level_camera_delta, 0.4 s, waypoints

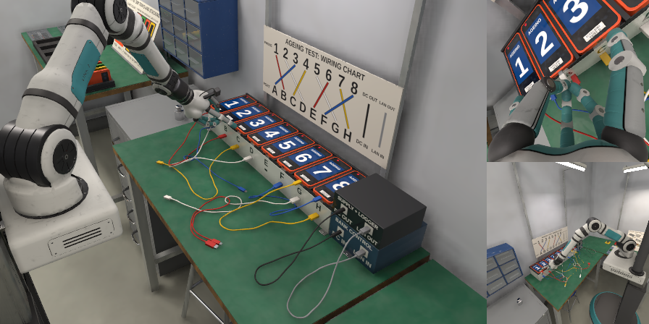R -102 747 1353, 57 74 35, -66 67 -33, 0, tips 0 -6 145, 89 -29 145, 7 5 146, -7 6 146, -89 -29 145. Base. Camera 861, -1 57 82, 100 1 0

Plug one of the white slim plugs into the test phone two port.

R501505502t500504498i500500500m495498498r505497497l500500500
